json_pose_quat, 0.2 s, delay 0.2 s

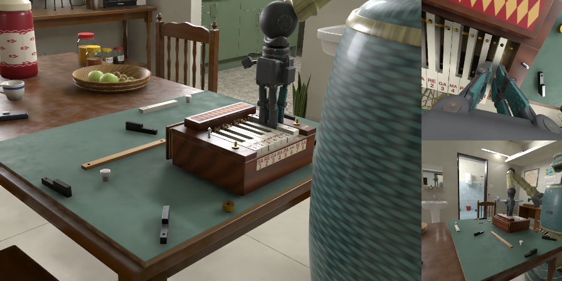R 503 -240 134, 0 -1 -100, 0 -100 1, 12. Base. Camera -169 682 508, 64 -68 -36, -72 -70 3
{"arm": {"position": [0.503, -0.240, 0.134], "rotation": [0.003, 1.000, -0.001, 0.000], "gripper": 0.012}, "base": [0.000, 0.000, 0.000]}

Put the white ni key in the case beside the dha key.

{"arm": {"position": [0.503, -0.241, 0.130], "rotation": [0.002, 1.000, -0.001, 0.000], "gripper": 0.022}}
